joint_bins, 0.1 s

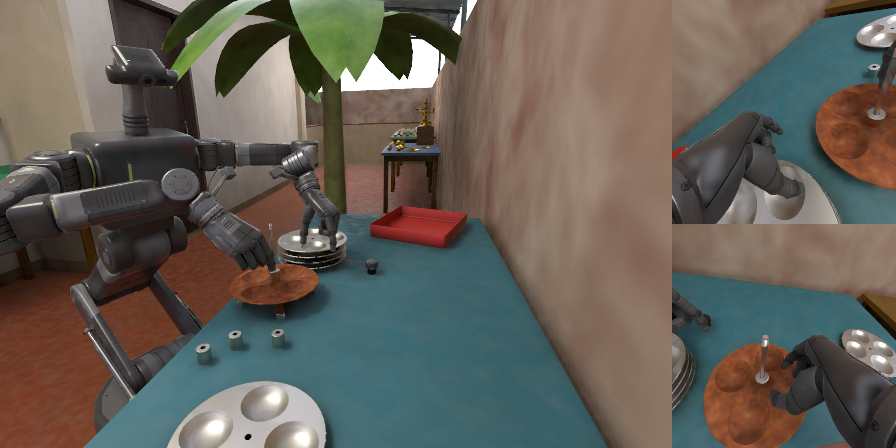R joints 91 36 -80 101 -123 60 -102, 591 -42 102, -1 42 -91, 100 0 -1, 23, tips 15 20 124, 15 72 126, 6 43 74, -10 40 66, -21 39 59. L joints 97 46 -88 103 61 -62 67, 592 151 89, 0 -21 -98, -100 0 0, 57, tips 15 2 125, 15 -95 126, 6 -44 74, -10 -40 66, -21 -39 59. Torso joints 175. Base. Camera 1149 -514 407, -57 76 -30, 81 59 -3

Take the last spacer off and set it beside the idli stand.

128 128 128 127 128 128 128 56 128 128 128 128 128 128 128 128 128 128 128 128 128 128 128 128 128 128 128 128 128 128 150 128 128 128 128 128 128 128 128 128 128 128 128 128 128 128 128 128 128 128
